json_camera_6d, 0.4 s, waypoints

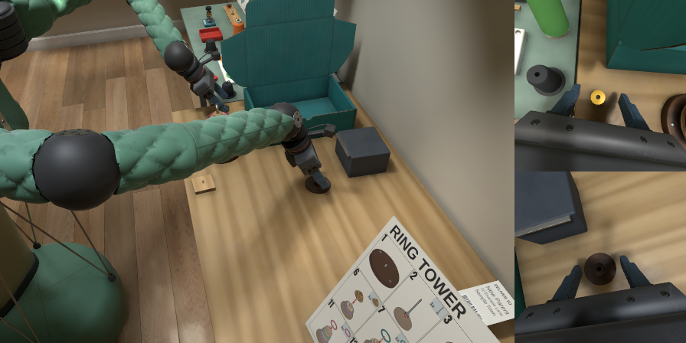R 165 6 1122, 51 58 64, 14 67 -73, 70. L -109 -228 1403, 60 55 57, 8 67 -73, 70. Base. Camera 816, -2 -74 -68
{"right": {"position": [0.165, 0.006, 1.122], "rotation": [0.850, -0.461, -0.255, 0.145, 0.670, -0.728], "gripper": 0.070}, "left": {"position": [-0.109, -0.228, 1.403], "rotation": [0.794, -0.487, -0.364, 0.077, 0.674, -0.735], "gripper": 0.070}, "base": [0.000, 0.000, 0.000]}

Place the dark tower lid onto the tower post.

{"right": {"position": [0.165, 0.010, 1.130], "rotation": [0.846, -0.466, -0.258, 0.145, 0.667, -0.731], "gripper": 0.070}, "left": {"position": [-0.109, -0.227, 1.403], "rotation": [0.793, -0.488, -0.364, 0.077, 0.674, -0.735], "gripper": 0.070}, "base": [0.000, 0.000, 0.000]}
